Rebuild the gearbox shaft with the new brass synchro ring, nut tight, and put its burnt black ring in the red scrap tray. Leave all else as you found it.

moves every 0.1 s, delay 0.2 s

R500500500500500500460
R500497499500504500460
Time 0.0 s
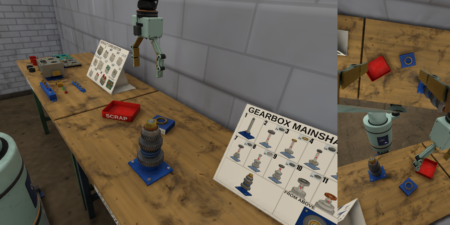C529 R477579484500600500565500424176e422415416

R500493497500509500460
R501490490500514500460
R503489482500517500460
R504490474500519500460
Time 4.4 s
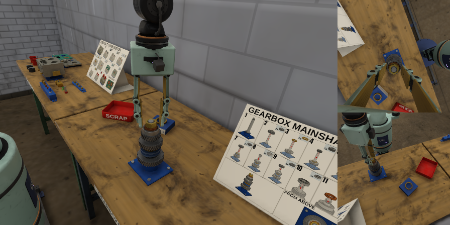C529 R489589394500600500402500482058e430404372

R500500500500500500460
hold
R500500500500500500460
R500500500500500500466
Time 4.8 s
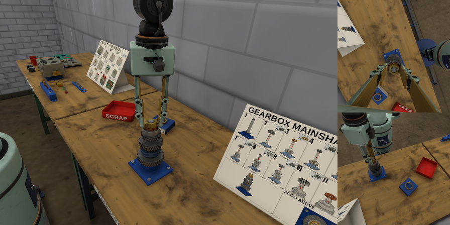C529 R489589394500600500402500482040e429404372

R500500500500497500500
R500500500500483500500
R501500500500467500500
R501500500500459500500
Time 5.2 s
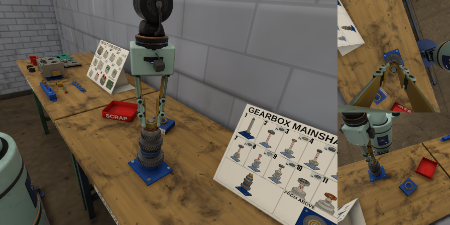C529 R489589394500600500402500478033e429404372

R500500500500458500500
R500500500500458500500
R500500500500458500500
R500500500500458500500
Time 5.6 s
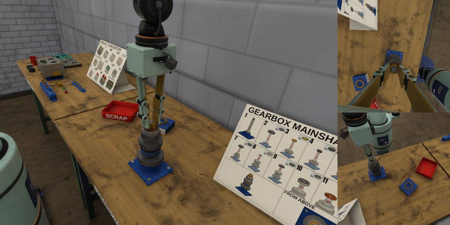C529 R489589394500600500431500428033e429404372

R500500500500458500500
R500500500500459500500
R500500500500459500500
R500500500500459500500
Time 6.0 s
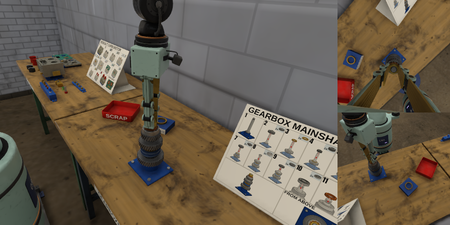C529 R489589394500600500485500401033e429404372

R500500499500458500500
R500500499500458500500
R500500499500459500500
R500500499500459500500
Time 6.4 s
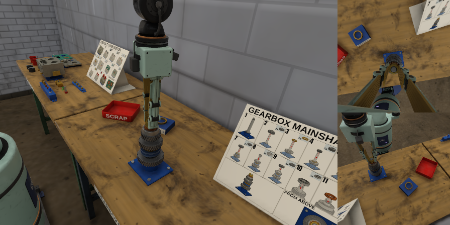C529 R489589394500600500545500411033e429404372

R500500499499458500500
R500500499499458500500
R500500499500459500500
R500500499500459500500
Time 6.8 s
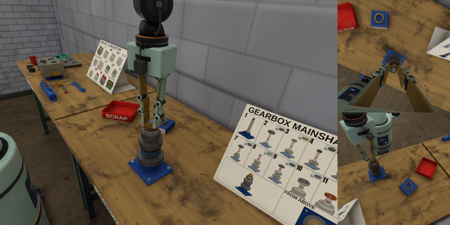C529 R489589394500600500588500453033e429404372

R500500499500458500500
R500500499500458500500
R500500499500459500500
R501500499500459500500
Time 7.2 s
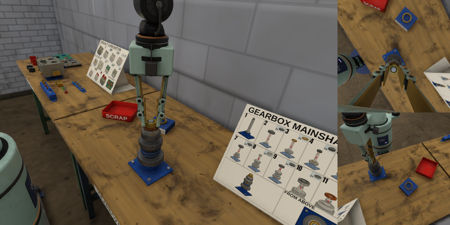C529 R489589394500600500599500512033e429404372

R501500499500458500500
R501500499500459500500
R501500499500459500500
R501500499500458500500
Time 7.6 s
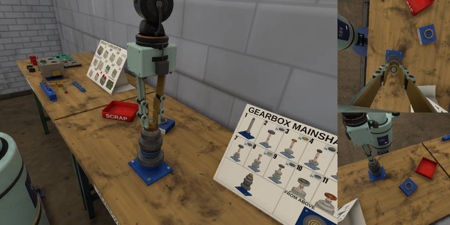C529 R489588394500600500574500567033e429404372

R501500499500458499500
R501500499500466499500
R501500500500482500500
hold
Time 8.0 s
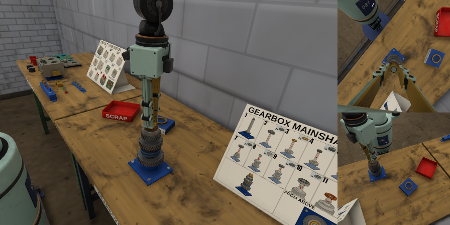C529 R489588394500600500523500597033e429404372

hold
R501500499500500500516
hold
hold
hold
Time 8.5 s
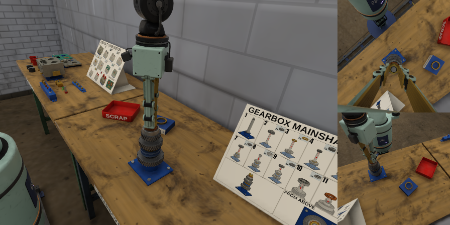C529 R489588394500600500513500599033e429404372

hold
hold
R500500501500503500500
R500500501500516500500
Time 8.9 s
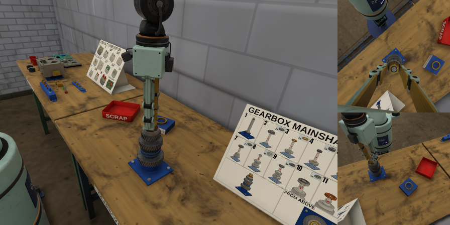C529 R489588394500600500514500599049e429404372

R500500500500532500500
R500500499500540500500
R500500500500542500500
R500500500500542500500
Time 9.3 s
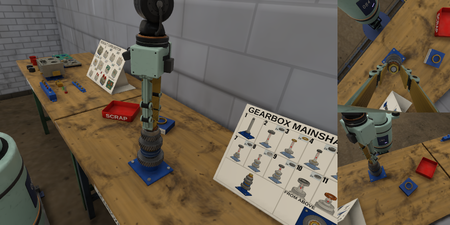C529 R489588394500600500536500593049e429404372

R500500500500542500500
R500500500500542500500
R500500500500541500500
R500500500500541500500
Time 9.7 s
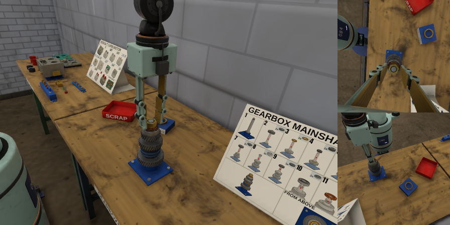C529 R489588394500600500584500555049e429404372

R500500500500542500500
R500500500500542500500
R500500500500542500500
R500499500500542500500
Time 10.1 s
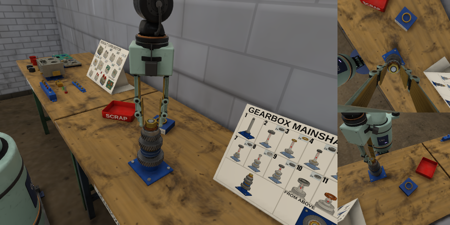C529 R489588394500600500600500496049e429404372

R500499500500542500500
R500500500500541500500
R500500500500541500500
R500500500500542501500
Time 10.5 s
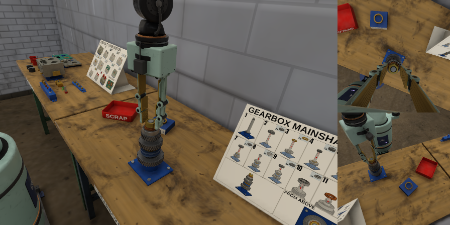C529 R489588394500600500579500438049e429404372

R499500500500542501500
R500501500500542500500
R500500501500542500500
R500499500500542500500
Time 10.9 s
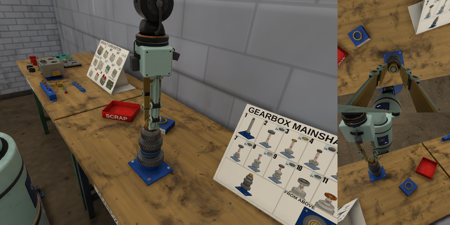C529 R489588394500600500529500404049e429404372

R500500500500541500500
R500500500500541500500
R500500500500542500500
R500500500500542500500
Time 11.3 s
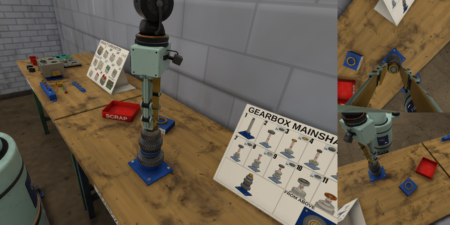C529 R489588394500600500468500405049e429404372

R500500500500542500500
R500500500500542500500
R500500500500541500500
R500500500500541500500
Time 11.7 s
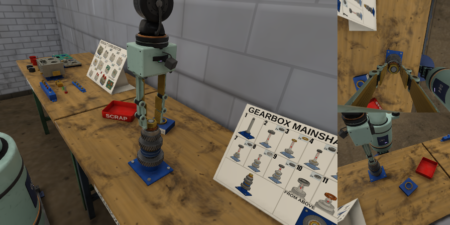C529 R489588394500600500419500442049e429404372

R500500500500542500500
R500500500500542500500
R500500500500542500500
R500500500500542500500
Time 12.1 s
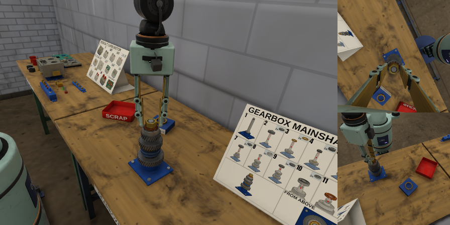C529 R489588394500600500400500500049e429404372

R500500500500538500500
R500499500500523500500
hold
R500500500
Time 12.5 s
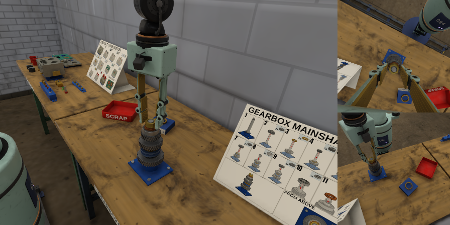C529 R489588394500600500418500557049e429404372

hold
hold
R500500500500500500460
R500500500500500500460
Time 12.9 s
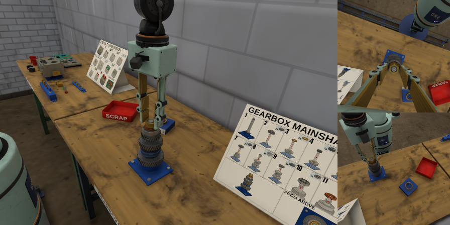C529 R489588394500600500422500562049e429404372

R500500500500500500460
R500500500500500500464
hold
R500500500500489499500
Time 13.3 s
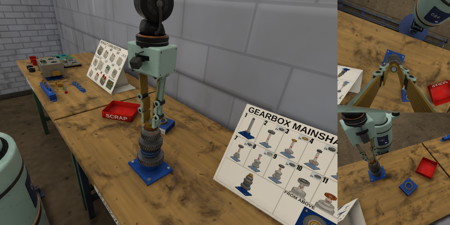C529 R489588394500600500422500562033e429404372

R500500500500472499500
R500500500500461500500
R500500500500458500500
R500500500500458500500
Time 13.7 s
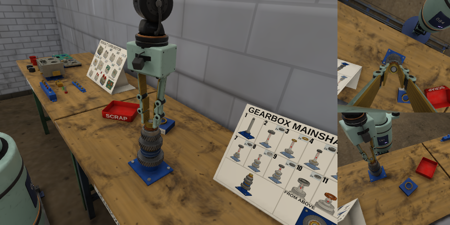C529 R489588394500600500411500546033e429404372

R500500500500458500500
R500500500500458500500
R500500500500458500500
R500500500500458500500
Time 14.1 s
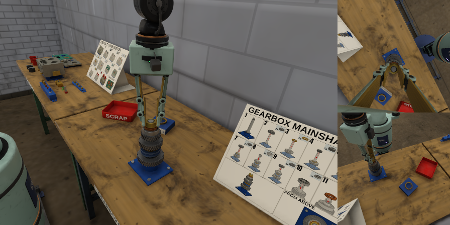C529 R489588394500600500401500486033e429404372

R500500500500458500500
R500500500500458500500
R500500500500458499500
R500500500500459500500
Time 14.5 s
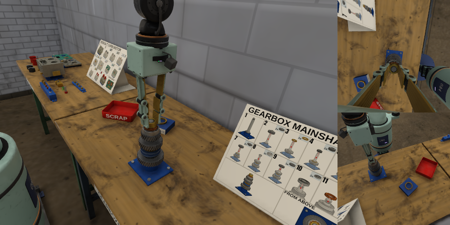C529 R489588394500600500428500431033e429404372

R500500500500459500500
R500500500500458499500
R500500500500458500500
R500500500500458500500
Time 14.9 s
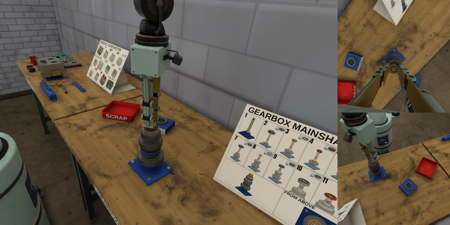C529 R489588394500600500480500402033e429404372

R500500500500458500500
R500500500500458500500
R500500500500458500500
R500500500500458500500
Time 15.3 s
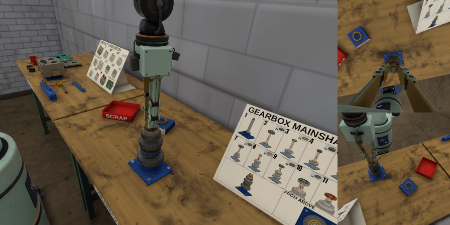C529 R489588394500600500542500409033e429404372

R500500500500459500500
R500500500500459500500
R500500500500458500500
R500500500500458500500
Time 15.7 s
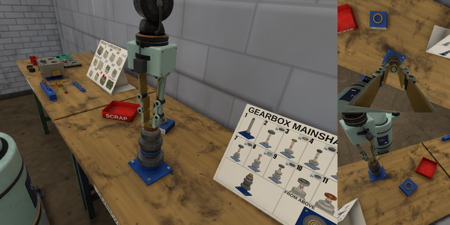C529 R489588394500600500586500450033e429404372

R500500500500458500500
R500500500500458500500
R500500500500458500500
R500500500500458500500
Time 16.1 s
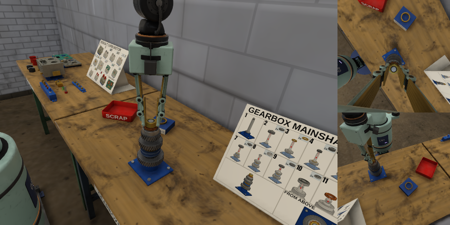C529 R489588394500600500600500509033e429404372

R500500500500458500500
R500500500500458500500
R500500500500458500500
R500500500500458500500
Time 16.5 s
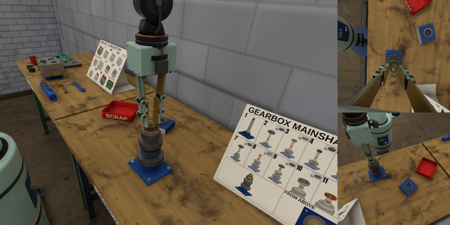C529 R489588394500600500576500565033e429404372

R500500500500459500500
R500500500500472500500
hold
hold
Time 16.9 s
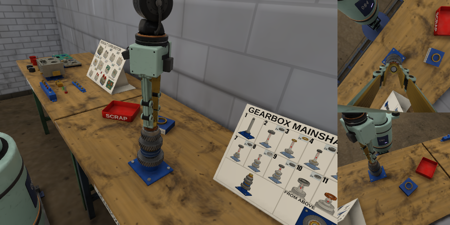C529 R489588394500600500524500597033e429404372

R500500500500500500500
R500500500500500500516
hold
hold
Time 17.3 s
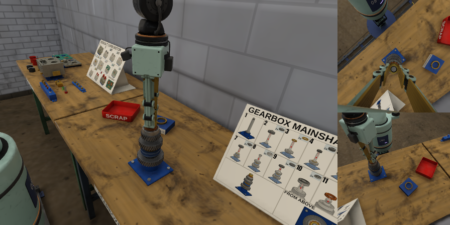C529 R489588394500600500514500599033e429404372

hold
R500500500500501500500
R500500500500514500500
R500500500500530500500
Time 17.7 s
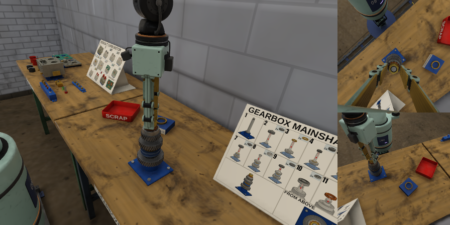C529 R489588394500600500514500599049e429404372

R500500500500540500500
R500500500500542500500
R500500500500542500500
R500500500500542500500
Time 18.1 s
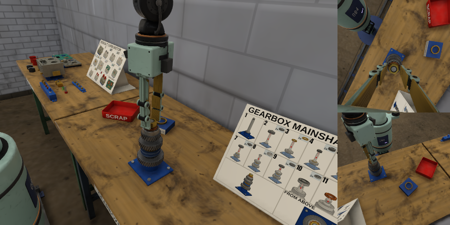C529 R489588394500600500555500583049e429404372

R500500500500542500500
R500500500500542500500
R500500500500542500500
R500500500500542500500
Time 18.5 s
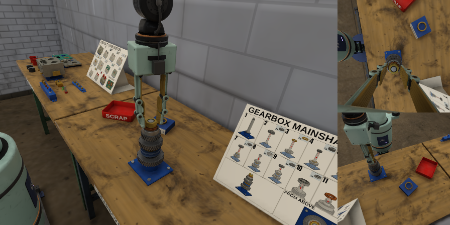C529 R489588394500600500594500535049e429404372

R500500500500541500500
R500500500500541500500
R500500500500542500500
R500500500500542500500
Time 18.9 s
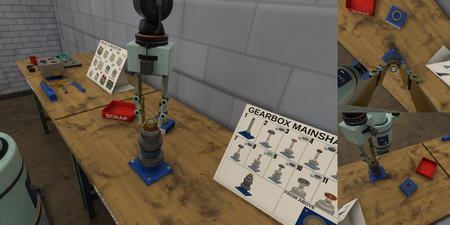C529 R489588394500600500597500475049e429404372

R500500500500542500500
R500500500500542500500
R500500500500541500500
R500500500500541500500
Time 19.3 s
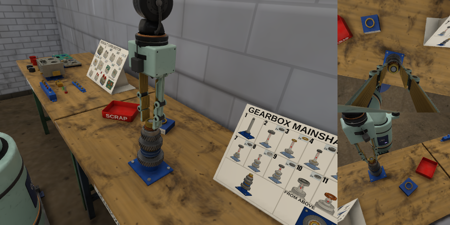C529 R489588394500600500564500423049e429404372

R500500500500542500500
R500500500500542500500
R500500500500542500500
R500500500500542500500
